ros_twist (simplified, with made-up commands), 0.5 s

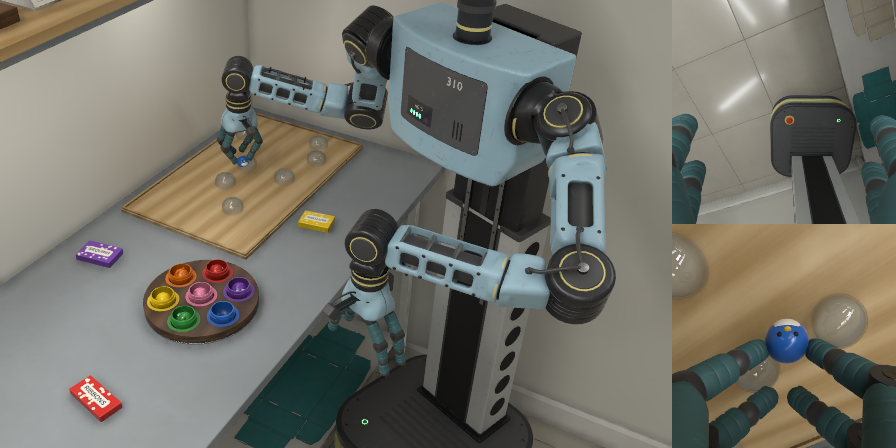R 184 -579 74, -2 -8 -100, 98 -20 0, 22, tips 18 -17 131, 19 21 131, -19 10 128, -19 -12 129. L 411 150 135, 0 0 -100, 0 -100 0, 112, tips 19 66 131, 19 -66 131, -19 -66 131, -19 66 131. Base. Camera 1042 808 1051, -52 -61 -59, -77 64 2

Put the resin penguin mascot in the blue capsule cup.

right_twist: {linear: {x: 0.145, y: 0.184, z: -0.001}, angular: {x: 0.06, y: 0.00, z: -0.11}}
right_gripper: {position: 0.008}
right_thumb: {thumb_x: 0.000, thumb_y: 0.000, thumb_z: 0.000}
right_index: {index_x: 0.000, index_y: 0.000, index_z: 0.000}
right_middle: {middle_x: 0.000, middle_y: 0.000, middle_z: 0.000}
right_ring: {ring_x: 0.000, ring_y: 0.000, ring_z: 0.000}
left_twist: {linear: {x: 0.000, y: 0.000, z: 0.000}, angular: {x: 0.00, y: 0.00, z: 0.00}}
left_gripper: {position: 0.112}
left_thumb: {thumb_x: 0.000, thumb_y: 0.000, thumb_z: 0.000}
left_index: {index_x: 0.000, index_y: 0.000, index_z: 0.000}
left_middle: {middle_x: 0.000, middle_y: 0.000, middle_z: 0.000}
left_ring: {ring_x: 0.000, ring_y: 0.000, ring_z: 0.000}
cmd_vel: {linear: {x: 0.000, y: 0.000}, angular: {z: 0.000}}
